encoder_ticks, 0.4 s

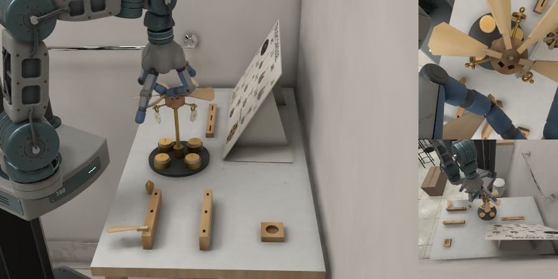R joints 33 -99 4 98 -4 76 65, 335 234 216, 0 4 -100, 100 8 1, 0, tips 0 -10 126, 126 0 136, 0 10 126, -123 0 138. Torso joints 579. Base. Camera 1058 -693 803, -47 72 -52, 85 53 -3
2425,922,2092,3160,2006,2914,2784,0,0,-10,126,126,0,136,0,10,126,-123,0,138,579,0,0,2048

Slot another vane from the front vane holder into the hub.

2389,932,2128,3146,1946,2876,2775,0,0,-1,118,126,0,136,0,-4,112,-127,0,134,579,0,0,2048
